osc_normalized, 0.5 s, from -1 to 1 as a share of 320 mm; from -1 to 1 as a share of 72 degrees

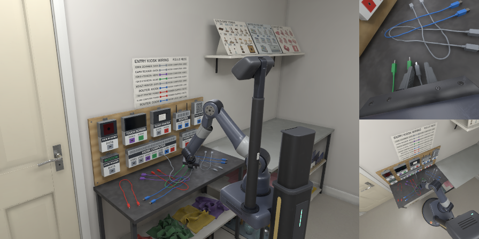R 529 114 30, 50 -48 -72, -70 -71 -1, 29. Base. Camera -864 974 820, 85 -46 -27, -48 -88 0

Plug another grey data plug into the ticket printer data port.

[0.000, -0.005, -0.038, 0.000, 0.000, 0.000, 0.48, 0.000, 0.000, 0.000]
